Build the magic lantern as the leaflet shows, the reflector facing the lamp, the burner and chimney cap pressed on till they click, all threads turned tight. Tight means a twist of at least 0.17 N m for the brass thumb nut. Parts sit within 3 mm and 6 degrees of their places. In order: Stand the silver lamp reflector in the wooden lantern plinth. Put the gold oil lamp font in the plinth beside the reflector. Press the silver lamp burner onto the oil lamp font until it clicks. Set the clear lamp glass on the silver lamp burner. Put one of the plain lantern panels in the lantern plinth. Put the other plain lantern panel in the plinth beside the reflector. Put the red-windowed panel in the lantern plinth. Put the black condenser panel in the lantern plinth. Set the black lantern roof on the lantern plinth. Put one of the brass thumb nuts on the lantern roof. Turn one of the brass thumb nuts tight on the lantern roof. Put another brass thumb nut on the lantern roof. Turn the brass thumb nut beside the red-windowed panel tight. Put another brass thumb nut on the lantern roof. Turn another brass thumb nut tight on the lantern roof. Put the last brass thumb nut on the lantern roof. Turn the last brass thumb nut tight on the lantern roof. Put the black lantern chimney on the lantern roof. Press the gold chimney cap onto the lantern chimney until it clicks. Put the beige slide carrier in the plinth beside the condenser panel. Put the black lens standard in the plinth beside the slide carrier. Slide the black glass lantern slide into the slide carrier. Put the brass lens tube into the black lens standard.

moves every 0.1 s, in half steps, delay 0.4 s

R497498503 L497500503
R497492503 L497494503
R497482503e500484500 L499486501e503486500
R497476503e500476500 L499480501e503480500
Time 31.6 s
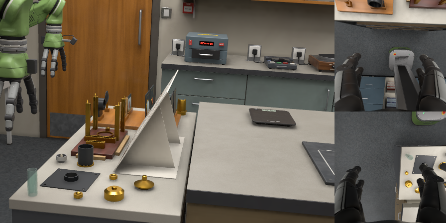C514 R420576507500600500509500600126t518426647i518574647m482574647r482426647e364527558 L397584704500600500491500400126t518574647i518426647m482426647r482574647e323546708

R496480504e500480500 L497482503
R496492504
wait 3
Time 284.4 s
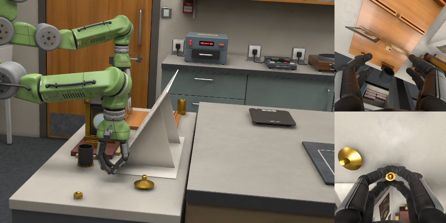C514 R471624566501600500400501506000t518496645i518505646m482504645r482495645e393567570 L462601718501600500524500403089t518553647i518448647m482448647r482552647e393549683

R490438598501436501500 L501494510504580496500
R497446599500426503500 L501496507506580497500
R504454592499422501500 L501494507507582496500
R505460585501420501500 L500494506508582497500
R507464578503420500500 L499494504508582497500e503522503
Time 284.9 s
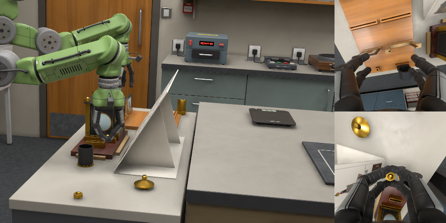C514 R465606585501600500406501465000t518496645i518505646m482504645r482495645e390559575 L463600722505600502452504412093t518554647i518446646m482446647r482554647e394553683

R505468574503422500500e524466530 L499494504508582497500
R505472571500422500500e523462531 L500494506510580499500
R508472571501422499500 L500494506510580499500
R508474574503422500500 L500496506511580497500
R510476575503420500500 L500494506513580499500
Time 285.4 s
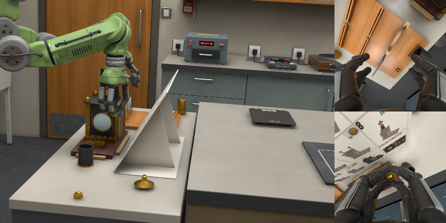C514 R467595609500600500456500410000t518496645i518505646m482504645r482495645e396549584 L463599724510599503405511472093t518554647i518446646m482446647r482554647e393559684

R510476581501420499500 L500494506513580499500
R508478588501422499500 L501492507513580499500
R508480599501424499500 L500492508514580500500
R507484609501428499500 L501492510514576500500
R503492613501438499500 L503490508513566499500
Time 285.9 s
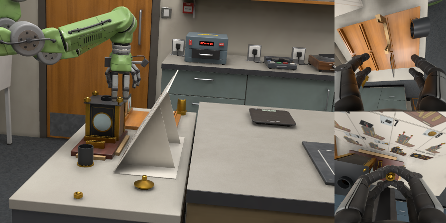C514 R470589630500600499530500405000t518496645i518505646m482504645r482495645e403539594 L464597726515599504413511548093t518554647i518446646m482446647r482554647e393562685

R497502610503452500500 L503488508511554500500
R491512593504466499500 L500490506508536500500
R489518571503476497500 L500492503506522500500
R487518544503486497500e503500520 L497496500503510500500e507510504
R489512523503492497500
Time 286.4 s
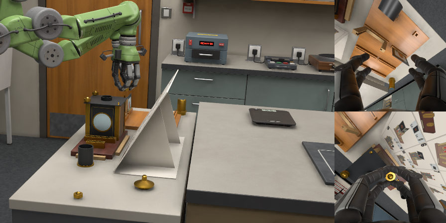C514 R472586660499600499580500440000t518496645i518505646m482504645r482495645e412528612 L465595729518598505461502592093t518554647i518446646m482446647r482554647e395565686

R494508506
hold
R499500499
hold
hold
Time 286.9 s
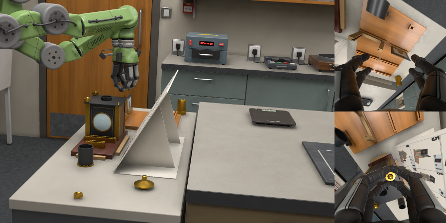C514 R470590672500600499588499452000t518496645i518505646m482504645r482495645e412527619 L466595730519598506471500596093t518554647i518446646m482446647r482554647e395566687

hold
hold
R496498496 L497496494
hold
L497498494
R497498497
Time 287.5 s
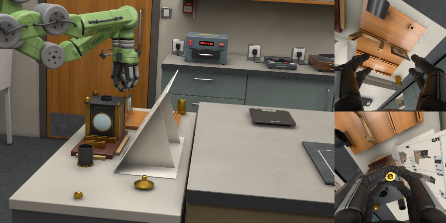C514 R470590672500600500588500452000t518496645i518505646m482504645r482495645e412528619 L466595730519598506470500596093t518554647i518446646m482446647r482554647e395566687

hold
hold
R499504496500486500500e504504501
R497508494500472500500e504514501
R497512494500474500500e503518500 Le503500503
R497512497500480500500e501514501 Le501496501
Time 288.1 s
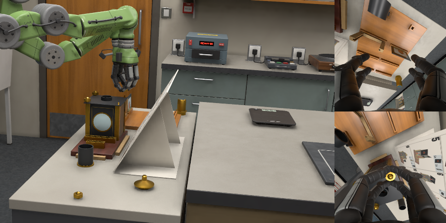C514 R470590672500600500588500452000t518496645i518505646m482504645r482495645e412528619 L466595729519598506470500596093t518554647i518446646m482446647r482554647e395566687

R497506497e503508503 Le501494501
hold
hold
hold
hold
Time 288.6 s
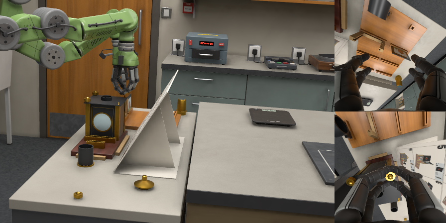C514 R470593671500600500595500469000t518496645i518505646m482504645r482495645e412532619 L466595729519598506470500596093t518554647i518446646m482446647r482554647e395566687

R497502497
R497504497
R497506497
R496506499
R496506499
Rt500523485i500466476m500465475r500535475
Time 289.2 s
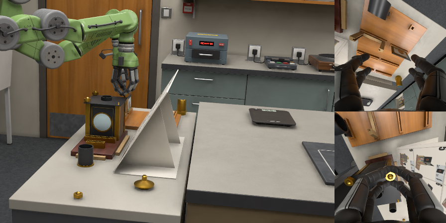C514 R470594671500600500595500469000t518496645i518505646m482504645r482495645e412532619 L466595729519598506470500596093t518554647i518446646m482446647r482554647e395566687

Rt500521487i500468479m500468478r500533478
Rt500522486i500467477m500466477r500534477
Rt500520488i500469479m500468479r500532479
Ri500470480m500469480r500531480
Rt499517490i500473483m500473483r500527483
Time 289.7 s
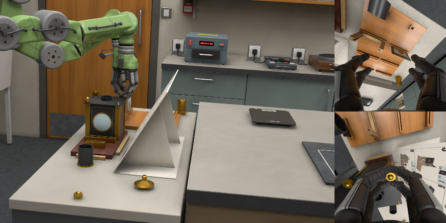C514 R470596671500600500595500469000t519498645i518504645m482505645r482495646e412533619 L466595729519598506470500596093t518554647i518446646m482446647r482554647e395566687

Rt499503496i500490493m500490493r500510493
Rt499486501i500511500m500510500r500490500
Rt500480502i500519501m500518501r500482501
Ri500520503
R497498497
Ri500504500
R499498499500498500500r500499500
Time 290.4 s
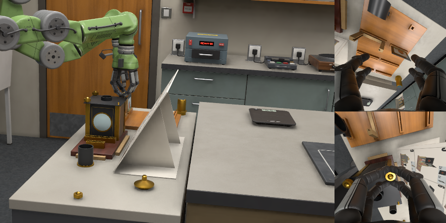C514 R470596671500600500595500469011t518485646i518512645m482512645r482487645e412533619 L466595729519598506470500596093t518554647i518446646m482446647r482554647e395566687

hold
hold
hold
R497496497500502500500
R497496497500504500500
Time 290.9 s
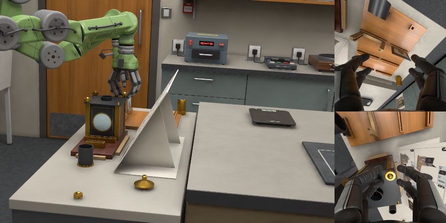C514 R470596671500600500595500470030t519477647i518523646m482523647r482477647e412533619 L466595729519598506470500596093t518554647i518446646m482446647r482554647e395566687

R497494497500504500500
R497494494500504500500
R496494490501506499500
R492496486501506499500
R489500480500506500500
R492500480
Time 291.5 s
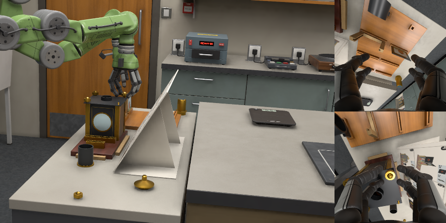C514 R470595671500600499595500468030t519477647i518523646m482523647r482477647e413532619 L466595729519598506470500596093t518554647i518446646m482446647r482554647e395566687

R493500484500502500500
R493498490500502500500
Re503514503
R497498497e506514503 Le501498501
hold
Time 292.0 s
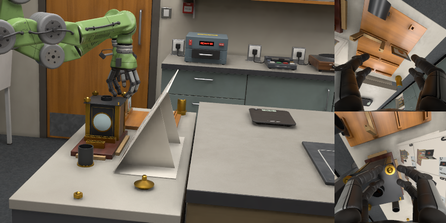C514 R468594667500600500593500463030t519477647i518523646m482523647r482477647e410535615 L466595729519598506470500596093t518554647i518446646m482446647r482554647e395566687

Rt500506500i500495500m500495500r500506500
Rt500511500i500489500m500489500r500511500
Rt500503499i500496499m500496499r500504499
Rt500505497i500493497m500493497r500507497
Rt500508496i500489495m500491495r500509495
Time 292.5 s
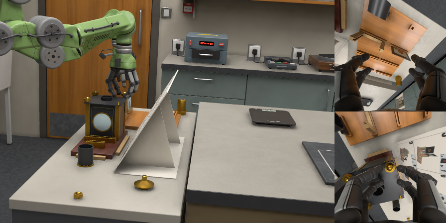C514 R468595667500600500593500463030t519477647i518523646m482523647r482477647e410537615 L466595729519598506470500596093t518554647i518446646m482446647r482554647e395566687

R499498499
Rt500509497i500489496m500493498r500506498
Rm500497500
hold
hold
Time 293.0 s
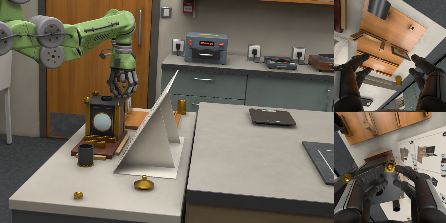C514 R468595667500600500593500463019t518482646i518517646m482510643r482490643e410537615 L466595729519598506470500596093t518554647i518446646m482446647r482554647e395566687

R496498501500522500500t500513495i500483494m500493497r500507497
R493498504500548500500t500514495i500481493m500491496r500509496
R489498508500576500500t500515494i500480492m500490496r500510496
R487498510501600499500m500491496
R490498513501612499500
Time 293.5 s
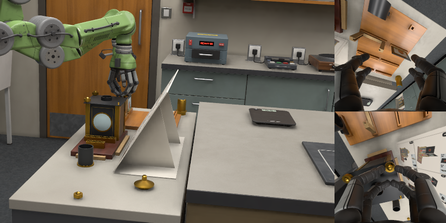C514 R468595667500600500590500457018t518483646i518517645m482506642r482493642e410538615 L466595729519598506470500596093t518554647i518446646m482446647r482554647e395566687

R493498516500612500500
R499498516500614500500
R503498514500614500500 L499498499
R507498513500614500500
R508498511499614499500
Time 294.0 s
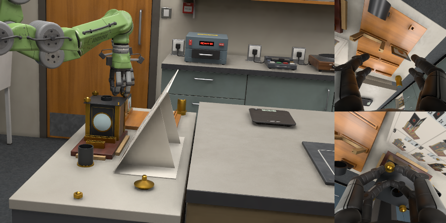C514 R465595670500600500522500402017t518483646i518516646m482506642r482494642e409542617 L465595729519598506470500596093t518554647i518446646m482446647r482554647e395566687

R511498509500614497500
R513498504501612499500
R514498500500614500500
R516498496500614500500
R516498493500614500500
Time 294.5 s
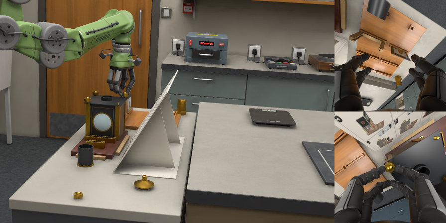C514 R467595675500600500425500434017t518483646i518516646m482506642r482494642e412543621 L466595729519598506470500596093t518554647i518446646m482446647r482554647e395566687

R514498489499614499500
R511498486499614499500
R510498484500614500500
R507500482500614500500i499480492
R506500480500614500500i499480492
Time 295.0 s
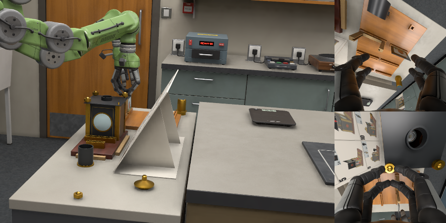C514 R472595676500600500406500534018t518483646i518516646m482506642r482494642e415542623 L466595729519598506470500596093t518554647i518446646m482446647r482554647e395566686

R500500477500612500500t501515494i498480491
R497498477500612500500i498479491
R493500479500614500500i498479491
R489500480500614500500i498478491
R486498480500612500500i498478491
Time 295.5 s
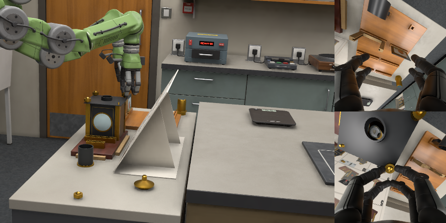C514 R475595672500600500485500599018t518483646i518517646m482506642r482494642e417544621 L466595729519598506470500596093t518554647i518446646m482446647r482554647e395566686

R483500483499608501500i498478491
R483500489500590503500i498478491
R486498491500566500500t500513495i498478490
R490498493500536500500i498478490
R494500497500512500500i498478490
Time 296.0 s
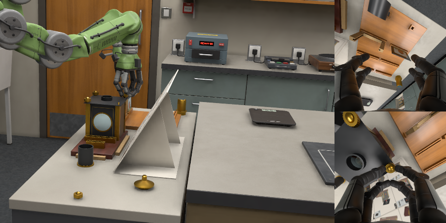C514 R472595667500600500584500554018t518484646i518518646m482506642r482494642e415549618 L466595729519598506470500596093t518554647i518446646m482446647r482554647e395566686

Ri498478490
Ri498478491
Rt500508497i498486495m500495498r500505498
Rt500503499i499495498m500498499r500502499
R496498496500498500500t500499500i500501500m500501500r500499500
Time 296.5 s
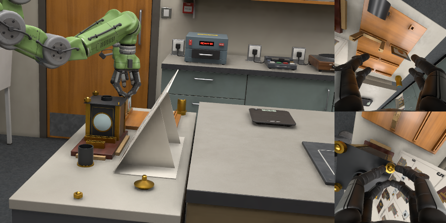C514 R471595667500600500595500532018t518484646i518517646m482506642r482494642e414551618 L466595729519598506470500596093t518554647i518446646m482446647r482554647e395566687

R496498496500496500500t500499500m500501500r500499500
R499498499500490500500t500498500i500501500m500502500r500498500
R501498499500472500500t500497500i500501500m500502500r500498500
R504496501500450500500t500494500i500504500m500508501r500492501
R507492504500424500500t500496500i500505499m500511502r500489502
R508490509500402500500i500504500m500511503r500489503
R507492513500394500500i500501500m500508502r500492502
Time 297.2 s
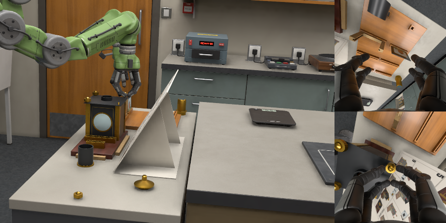C514 R472595667500600500592500539023t518482646i518520647m482508643r482492643e415551618 L466595729519598506470500596093t518554647i518446646m482446647r482554647e395566687

R504496513501392499500i500499500
R500498514501390499500t500499500m500503501r500497501
R496498516500390500500
R494496514500390500500
R490496513501392499500r500499500
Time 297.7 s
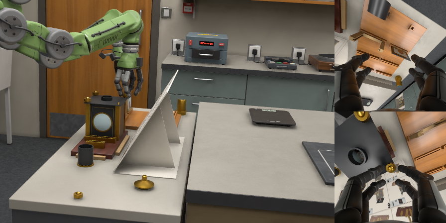C514 R474594670500600500533500594032t518477646i518525646m482521646r482479646e417545620 L466595729519598506470500596093t518554647i518446646m482446647r482554647e395566687

R487498510501392499500
R483498508500390500500
R482498507500390500500
R480500503500392500500
R482498499500392500500
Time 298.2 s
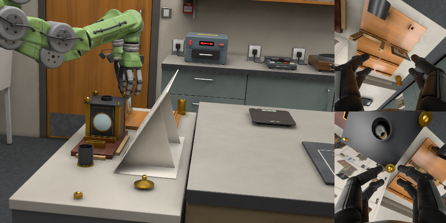C514 R473594674500600500435500576032t518476646i518524646m482523647r482477647e416542622 L466595729519598506470500596093t518554647i518446646m482446647r482554647e395566687

R480498494500390500500
R480498491500390500500
R483500489500390500500
R486498486500392500500
R486498483500392500500
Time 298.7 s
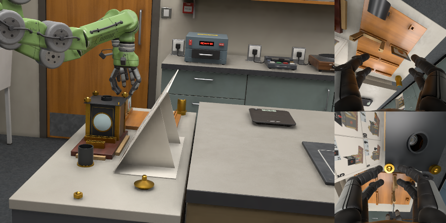C514 R469594676500600500402500482032t518476646i518524646m482523647r482477646e413542622 L466595729519598506470500596093t518554647i518446646m482446647r482554647e395566687

R490498482500390500500
R494500480500390500500
R499498482500392500500
R501498482500390500500
R504500482500390500500
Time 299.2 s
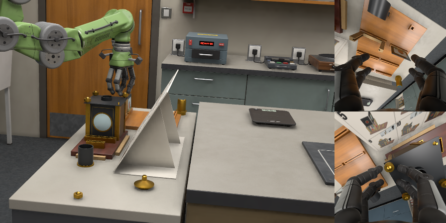C514 R465594673500600500467500406032t518476646i518524646m482523647r482477646e410542619 L466595729519598506470500596093t518554647i518446646m482446647r482554647e395565687

R506504483500394500500
R509502489500410500500
R506502492500430500500
R503502494500456500500
R501500496500478500500t500502500i500498500m500497500r500502500
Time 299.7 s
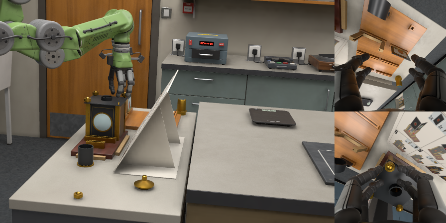C514 R466594668500600500565500424032t518476646i518524646m482523647r482477646e409539616 L466595729519598506470500596093t518554647i518446646m482446647r482554647e395566687

R499498499500490500500t500508500i500492500m500492500r500508500
Rt500511500i500489500m500490500r500511500
R497498497t500505500i500490500m500495500r500505500
Rt500499500i500501500m500495500r500505500
Rt500506497i500492496m500493497r500506497
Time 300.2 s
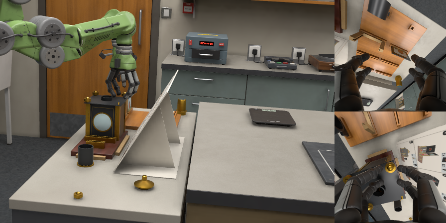C514 R468595667499600500592500462029t518478646i518523646m482522647r482478646e410537616 L466595729519598506470500596093t518554647i518446646m482446647r482554647e395566687

Rt500513495i500484493m500486494r500514494
R496498499500504500500t500517493i500477490m500482490r500518491
R494496500501522499500m500487493
R494498503501544499500r500511495
R491498506500574500500m500489495
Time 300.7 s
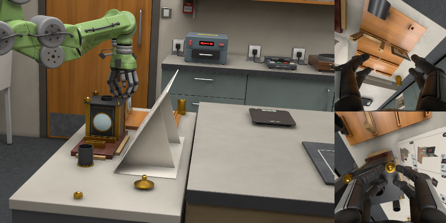C514 R468595667500600500593500462019t518483646i518518647m482510645r482489645e410537615 L466595729519598506470500596093t518554647i518446646m482446647r482554647e395566687

R490496510500600500500
R490498513499610499500
R494498514499612499500
R499498513501614499500
R501498513501614499500
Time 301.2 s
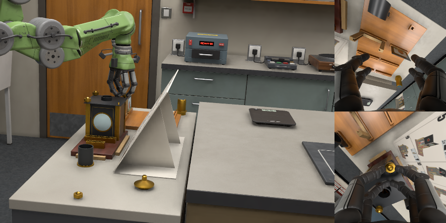C514 R466595668499600500568500427017t518484646i518517646m482505643r482494643e410540616 L465594729519598506470500596093t518554647i518446646m482446647r482554647e395566687

R506498511500614500500
R510498510500614500500
R513498507499614499500
R513498504499614499500
R514498500500614500500
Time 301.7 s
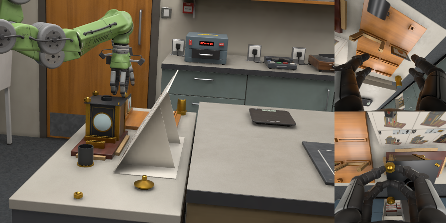C514 R465595673500600500469500405017t518484646i518517646m482505643r482494643e411543620 L465595729519598506470500596093t518554647i518446646m482446647r482554647e395566687

R516498496500614500500
R514498492499614499500
R514498489499614499500
R513498484500614500500
R510498482500612500500
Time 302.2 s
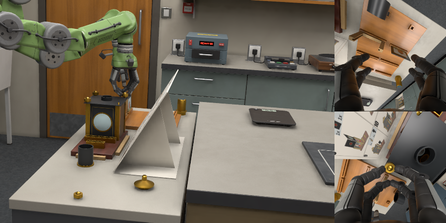C514 R469595676499600500402499482017t518483646i518517646m482505643r482494643e414542623 L466595729519598506470500596093t518554647i518446646m482446647r482554647e395566686

R506498480500612500500
R503498477500614500500
R499498476500614500500i499479491
R494498477500614500500
R490498479500612500500
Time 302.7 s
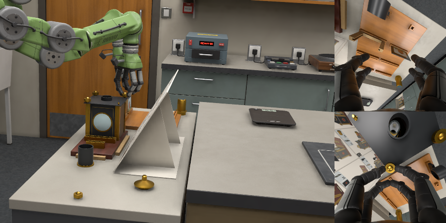C514 R474595674500600500437500577018t518484646i518517646m482505643r482494643e417542622 L466595729519598506470500596093t518554647i518446646m482446647r482554647e395566686

R489498480499612501500i499478491
R486498483500614503500i499478491
R483498486501610501500i499478491
R484498490500592500500i499478491
R487498493500568500500i498478491
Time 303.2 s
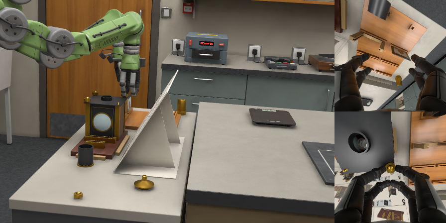C514 R475595669501600500538500593017t518485646i518518646m482505643r482494643e416547619 L466595729519598506471500596093t518554647i518446646m482446647r482554647e395566686

R492498497500536500500i498478491
R496498499500512500500i498478491
Ri498479491
Ri498479491
Rt501512495i499484494m500491496r500508496
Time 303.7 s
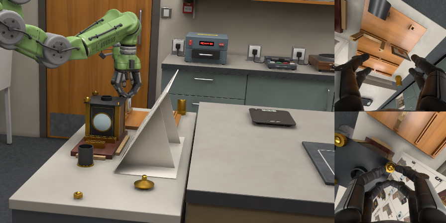C514 R472595666500600500594500535017t518484646i518517646m482505643r482494643e414551618 L465595729519598506470500596093t518554647i518446646m482446647r482554647e395566687

Rt500504499i500494499m500497499r500503499
Rt500499500i500501500m500501500r500499500
R497498500500496500500t500499500i500501500m500501500r500499500
R499498499500490500500t500499500i500502500m500502500r500498500
R500498500500472500500t500499500i500502500m500502500r500498500
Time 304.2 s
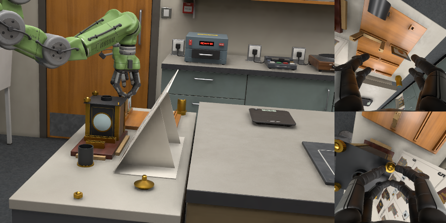C514 R471595666500600500595500532018t518483647i518518647m482506643r482494643e414551618 L466595729519598506470500596093t518554647i518446646m482446647r482554647e395566687

R504496501500452500500t500495500i500505500m500508501r500492501
R507494504500424500500t500494499i500505499m500512502r500489502
R508492509500402500500t501497499i500503499m500512502r500489502
R508492511500394500500t501499500i500501500m500508502r500492502
R504496513500392500500i500499500m500505501
